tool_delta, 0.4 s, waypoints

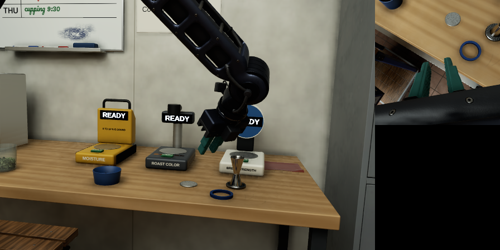R 57 167 817, -32 77 55, 84 -4 54, 24. Camera 1231, 0 13 99, 100 -3 0

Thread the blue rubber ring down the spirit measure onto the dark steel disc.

R455570653495510512500
